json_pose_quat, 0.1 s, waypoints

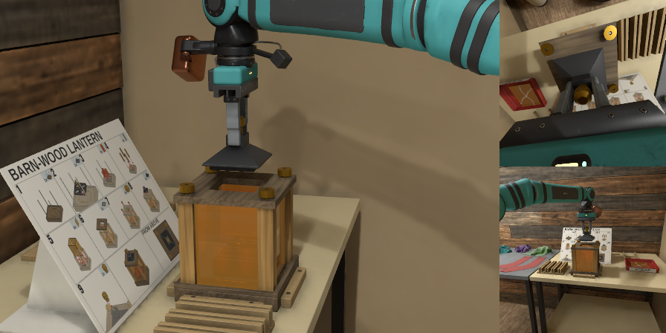R 673 -226 274, 0 0 -100, -16 99 0, 31. Camera 160 847 518, 40 -88 -24, -91 -41 -2
{"arm": {"position": [0.673, -0.226, 0.274], "rotation": [0.001, 0.082, -0.997, 0.002], "gripper": 0.031}}

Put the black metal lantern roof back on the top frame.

{"arm": {"position": [0.673, -0.223, 0.273], "rotation": [-0.002, 0.077, -0.997, 0.002], "gripper": 0.020}}
